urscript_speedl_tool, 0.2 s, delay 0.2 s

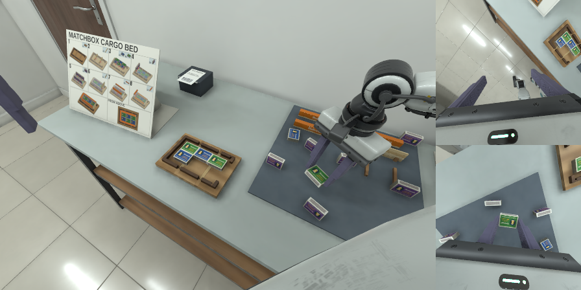R 265 433 293, -3 100 2, -47 -3 88, 51. L -380 223 223, 0 100 0, 93 0 38, 128. Base. Head -22 48. Camera 530, 0 74 67, 100 0 0

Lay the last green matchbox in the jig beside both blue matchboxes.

speedl(in_tool([0.169, 0.172, 0.011, -0.04, 0.04, -0.39]), a=5) # right
rq_move(157) # right
speedl(in_tool([0.000, 0.000, 0.000, 0.00, 0.00, 0.00]), a=5) # left
rq_move(0) # left
set_base([0.000, 0.000, 0.00])
set_head([0.00, 0.00])
